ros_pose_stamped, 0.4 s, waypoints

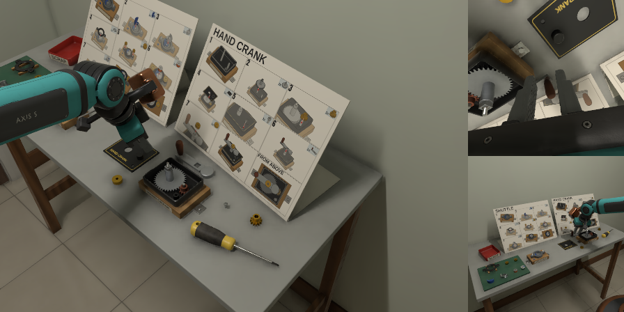R 525 285 887, 34 13 -93, 1 99 14, 26. Base. Camera 346 -488 1602, 34 62 -71, 88 -48 0
pose: {position: {x: 0.5254, y: 0.2851, z: 0.8871}, orientation: {x: 0.019, y: 0.983, z: 0.068, w: 0.170}}
gripper: {position: 0.0259}
base: {forward: 0.0000, left: 0.0000, turn_left: 0.000}

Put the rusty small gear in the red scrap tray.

pose: {position: {x: 0.5452, y: 0.2179, z: 0.9196}, orientation: {x: 0.307, y: 0.943, z: 0.083, w: 0.095}}
gripper: {position: 0.0229}
base: {forward: -0.0001, left: 0.0002, turn_left: 0.000}
